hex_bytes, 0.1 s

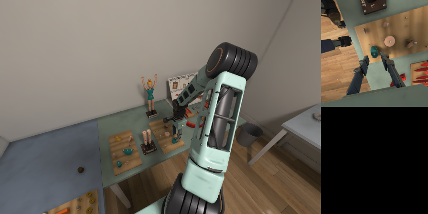R 109 681 506, 1 100 1, -43 0 90, 43. Base. Camera 765, 0 64 77, 100 0 0

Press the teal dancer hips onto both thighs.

80880087E800800800B0A800800800
